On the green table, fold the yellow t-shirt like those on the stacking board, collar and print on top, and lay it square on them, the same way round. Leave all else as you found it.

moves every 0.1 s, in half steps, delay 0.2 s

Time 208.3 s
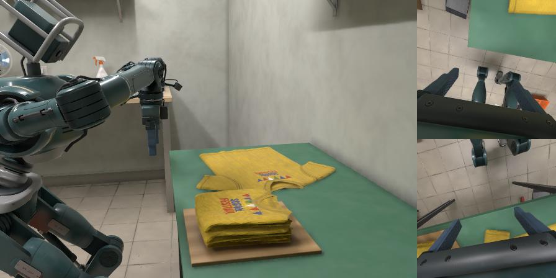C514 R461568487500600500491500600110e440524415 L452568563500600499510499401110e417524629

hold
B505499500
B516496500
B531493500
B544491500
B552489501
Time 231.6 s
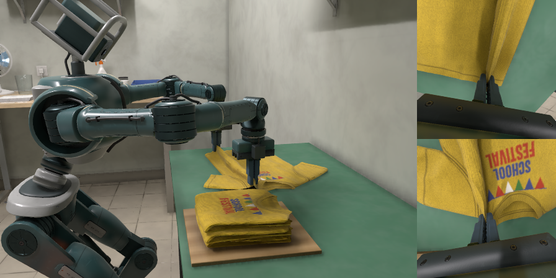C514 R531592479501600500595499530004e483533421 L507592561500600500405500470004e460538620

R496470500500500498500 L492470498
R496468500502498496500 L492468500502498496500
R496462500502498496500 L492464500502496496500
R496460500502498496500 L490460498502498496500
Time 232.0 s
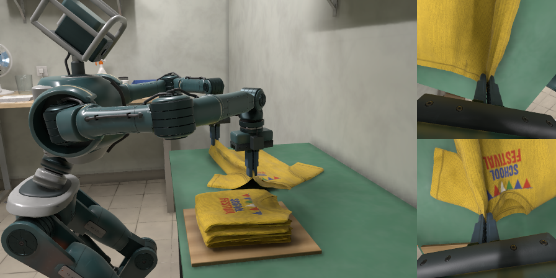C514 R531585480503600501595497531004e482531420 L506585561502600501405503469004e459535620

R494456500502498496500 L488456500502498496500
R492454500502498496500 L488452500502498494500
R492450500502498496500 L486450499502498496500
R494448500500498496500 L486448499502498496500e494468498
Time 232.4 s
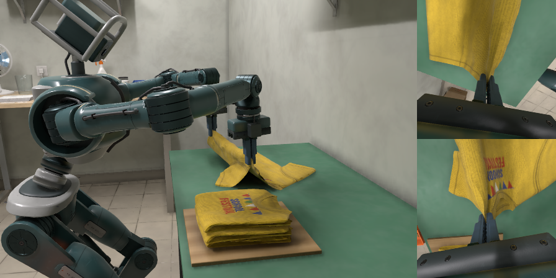C514 R529575480506600502594493532004e481527418 L503575561506600502406506468004e458531621

R494446500500498496500 L486446499504498496500
R492444502502498496500 L484446499502498496500
R492442500502498496500 L484444499502498496500
R492442500502498496500 L486442501502498496500
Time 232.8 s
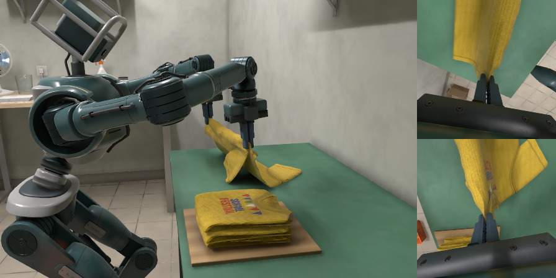C514 R528563480509599503594490533004e479522418 L500563561509600504406510466004e456525621

R492442500502498496500 L486442499502498496500e486454497
R492442500502498494500 L486444499502498494500e480446497
R492442502502498494500 L484442499504498494500e478446495
R492444502502498496500e490470504 L484444501504498496500e478450493
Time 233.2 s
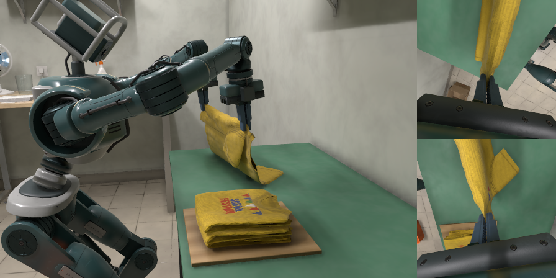C514 R526550480513599505593486535004e477517418 L497550560513599505407514465004e453515620

R492446500502498496500 L486446499502498496500e474450493
R492446500500498494500 L486448499502498496500e476456493
R494448500500498494500 L486448499502498496500e482466493
R494450502502498496500 L488450500502498494500e482468493
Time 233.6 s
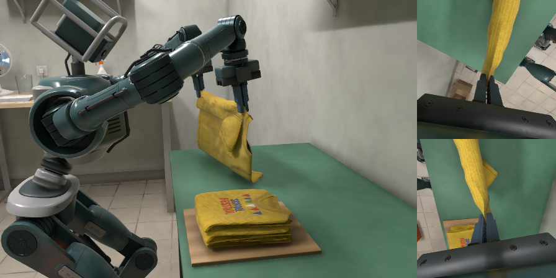C514 R524538480517598506592482536004e475511419 L493537560516598507408517464004e448505618

R494454500502498496500 L488454498502498494500e476462491
R494458500502498496500 L488458498502496496500e474460489
R494460500502498494500 L490460498502496496500e474464489
R496464502502498494500e488478502 L492464500502498496500e480474491
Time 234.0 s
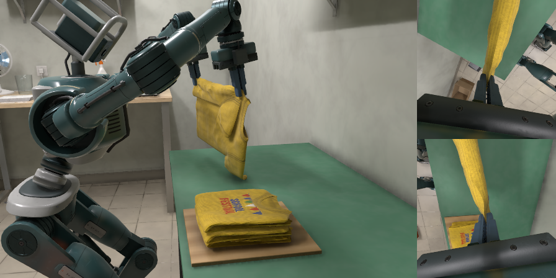C514 R523527480520598508590479537004e474506420 L490527560519598508410521463004e443497616

R496468502e484472505 L492468500502500496500e488482492
R496470500500498498500e488476506 L492470500502500498500e486480491
R498472500e492484506 L494472500502498498500e482478491
R498474500502498498500 L494474498e484480491
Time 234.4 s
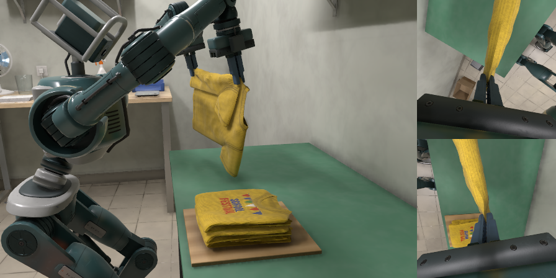C514 R522520481522597509589476538004e471501421 L488519560522597510410524462004e439492614

R496478500 L494476498e488486492
R496480500e492486504 L494480500500498498500
R498488500e492486502 L496488500
R500496500
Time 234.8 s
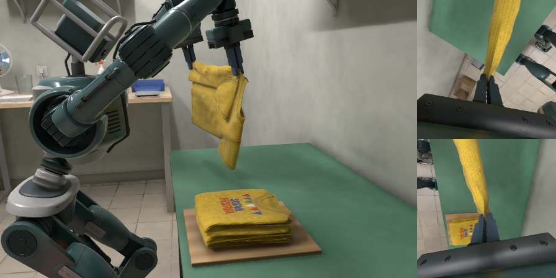C514 R521514481523597510589475539004e470498422 L487514559523597510411525461004e437488613

hold
hold
hold
hold
hold
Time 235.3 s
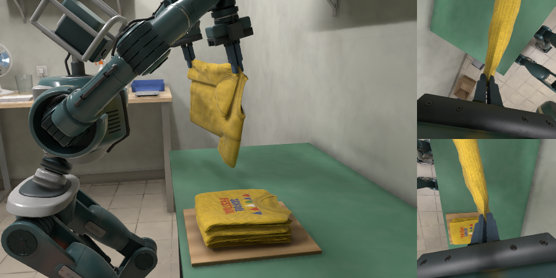C514 R521514481523597510589475539004e469498422 L487514559523597510411525461004e436488613

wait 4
R504504502 L504506502
R510508504 L508510504
R512512504 L512514506
R512512504 L512514506
R512514504500498500500 L510514506
R514516505 L512516506500502500500
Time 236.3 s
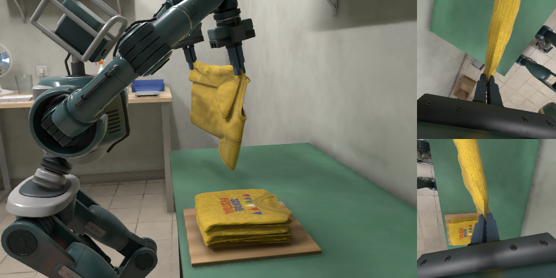C514 R523516481523597510589475539004e470499423 L489516560523597510411525461004e438489613

R516516505 L514518505
R516516505 L516518507500500502500
R518518507500500500500 L516518507
R520522509498500502500 L518520507
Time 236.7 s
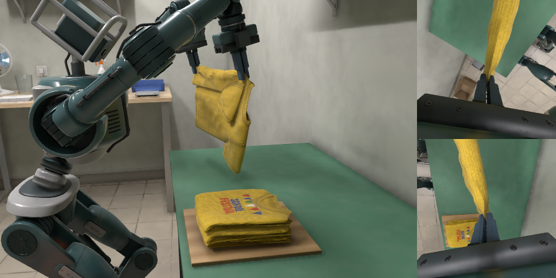C514 R526519483522597510589475539004e472500424 L492520561522597510411524462004e439491614

R522524509 L520524509500500500500
R522522509 L522524511
R522524509500500500500 L524524511
R524526511 L524524511498500502500
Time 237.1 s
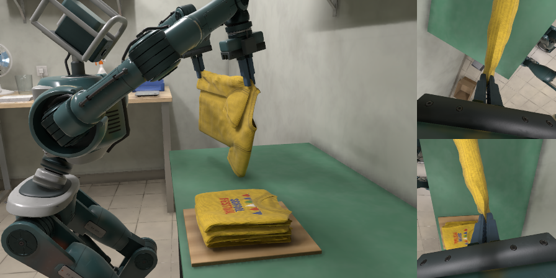C514 R531524484521597509589477539004e475502427 L496525563521597510411523462004e441494615

R526526511500500502500 L524528511
R526528511 L526528511e506508502
R526528511 L526528511
R526528511 L526526511500500500500
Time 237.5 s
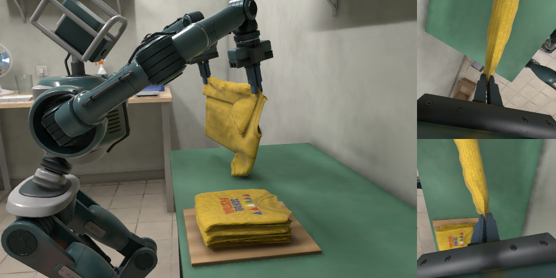C514 R536530487520598509589478539004e478505431 L502531566520598509410522461004e444497616

R529528513498500500500 L526528511
R529530513 L527528513500500502500
R527528513500500502500 L528528511
R526528511 L528528511
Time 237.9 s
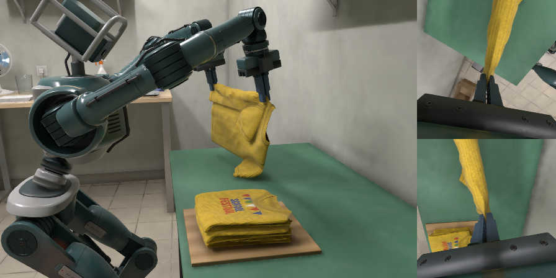C514 R542537490520598508589479540004e481508436 L508537568519598509410521461004e446500616

R529530513 L529528513500500500500
R529530513 L527528513
R526528511498500500500 L526528511498500500500
R524526511 L526528511
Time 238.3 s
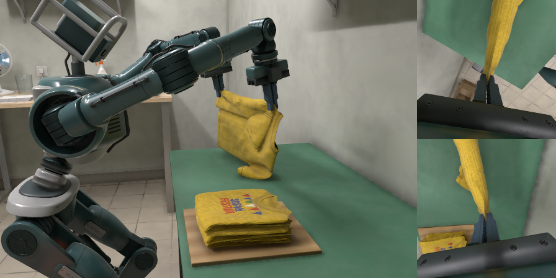C514 R548543492518598508590480539004e484511441 L514543571518598509410520461004e449503616

R525526513 L524528511500500502500e510508496
R524526511500500502500 L524524509
R522526509 L522524509
R522524509 L522524509
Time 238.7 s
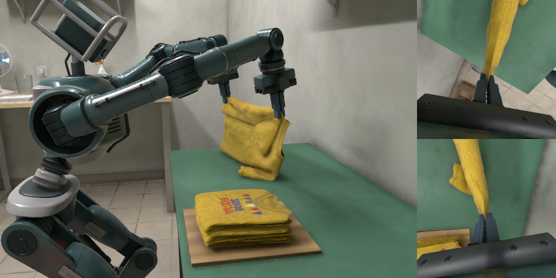C514 R554549495518598507590481539004e486515448 L519550574517598508410519461004e452506615

R520524509 L520522509498500500500
R518522509498500500500 L518520507
R518520507 L516520507
R516518507 L516520507
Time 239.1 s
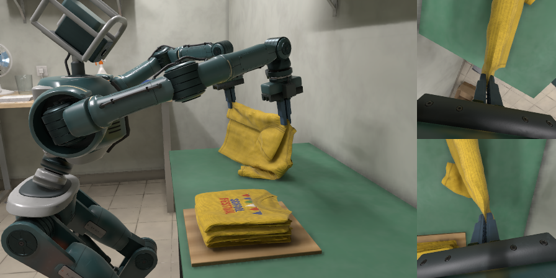C514 R559555497517598507590482539004e487518455 L524555576517598507410518461004e454509615

R514516505 L514518505
R512516506 L512514506
R508510504 L508508504500498500500
hold
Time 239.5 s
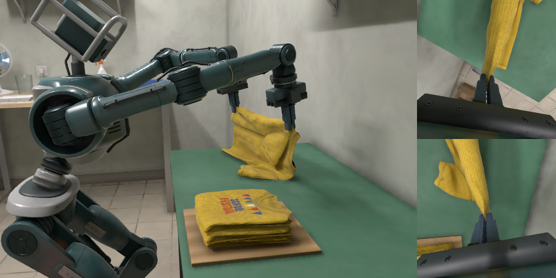C514 R562559499517598507590482540004e488521461 L528559577517598507410518461004e456511614

hold
hold
hold
hold
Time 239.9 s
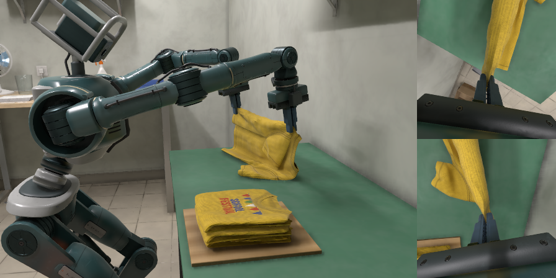C514 R563560499517598506590482540004e488521462 L528560577516598507410518461004e456511614

L500500500
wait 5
R494502496502500498500 L492504496502500496500
R486506493506500494500 L484506495504500492500
R482508491506500490500 L480506493504500492500
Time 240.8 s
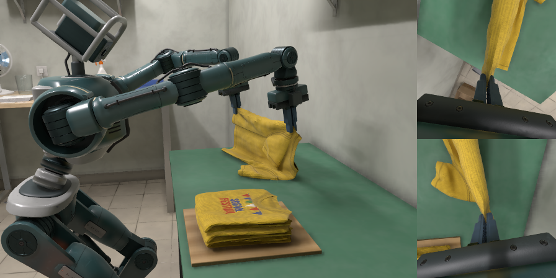C514 R563560499517598507590482540004e488521459 L528560577517598508410518461004e456511615

R480508493506500490500 L480508491504500492500e484492511
R480510493506500492500 L482512493504500492500
R480510491506500492500 L482510493504500490500
R482512493504500490500e490496450 L482514493504500490500
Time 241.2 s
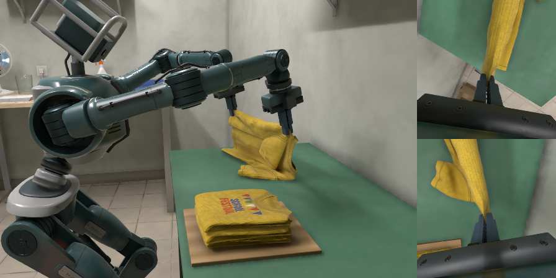C514 R559562497524597510589474538004e487520443 L524562576523597510411525461004e453510618

R482514493504500490500e488496454 L482514493504500490500
R484516493506500490500 L482514493506500490500
R484516491506500490500 L482516493506500488500
R482516493506498490500 L484518493504500488500
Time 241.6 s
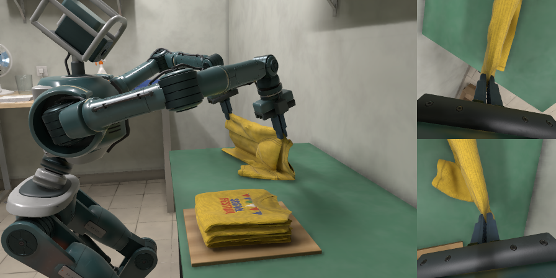C514 R554565495532594514586465537004e485520433 L519565574531594514414534463004e450510620

R482518493506498490500 L482518495504500490500
R484522493506500490500 L482520493506500490500
R484522493504500490500 L484522493506500490500
R484522493504500490500 L484524495506500490500
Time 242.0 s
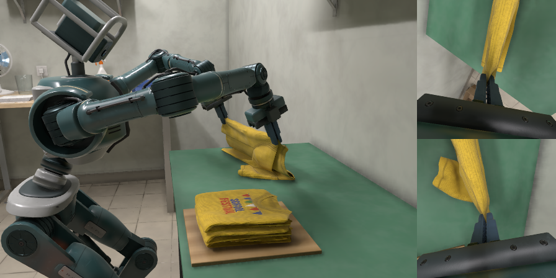C514 R551568494538591518583458536004e482522424 L516568572538591517417542464004e448511622

R484524493506500490500 L484524495504500488500
R484526493506500488500 L484524493504500488500
R484526493506500488500 L484526493506500490500e504498498
R484528493506500490500 L484528493506500490500
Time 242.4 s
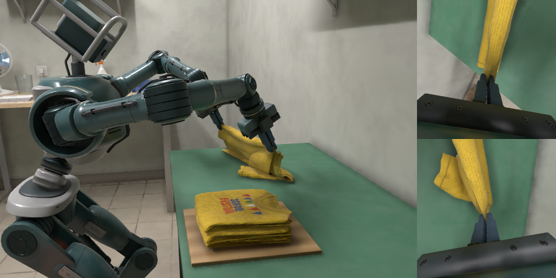C514 R547574492546586521579450535004e479525417 L512574571546586520421550465004e448512623

R484530493506500490500 L484528493506500488500
R486530493504502490500 L484530495504500490500
R488528492504502490500 L486528495504500490500
R492518496 L492518496
